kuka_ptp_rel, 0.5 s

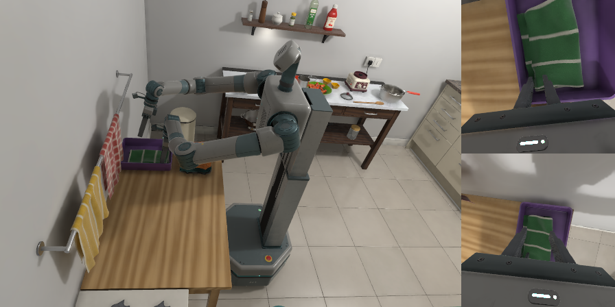R joints 64 29 -58 88 61 -86 -133, 742 -138 186, 28 21 -93, 5 -98 -21, 60. L joints 71 3 -94 80 59 -86 83, 622 -70 47, 20 9 -98, 5 -100 -9, 26. Torso joints 786. Base. Camera 486 1224 1238, -14 -75 -65, -99 7 13

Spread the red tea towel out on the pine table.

L: PTP_REL {A1 2.26, A2 6.49, A3 3.25, A4 13.38, A5 0.43, A6 -0.64, A7 5.47}
